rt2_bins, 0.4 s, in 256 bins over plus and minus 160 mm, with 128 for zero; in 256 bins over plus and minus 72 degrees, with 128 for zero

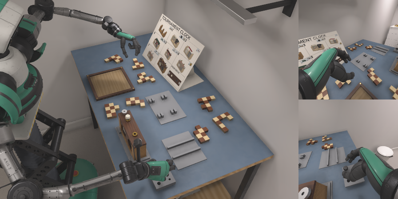R 602 -226 113, 12 66 -74, 98 -19 -1, 38, tips 15 20 124, 24 73 126, 6 73 125, -10 40 66, -22 40 59. L 488 409 207, 16 -61 -78, -96 7 -26, 41, tips 14 -19 125, 24 -75 126, 6 -74 125, -10 -40 66, -21 -39 59. Base. Camera 520 -858 1096, 4 71 -70, 100 -5 0

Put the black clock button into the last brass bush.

0 134 115 110 128 128 127 153 128 128 128 128 128 128 128 128 128 128 128 128 128 128 128 128 128 128 128 128 128 146 128 128 128 128 128 128 128 128 128 128 128 128 128 128 128 128 128 128
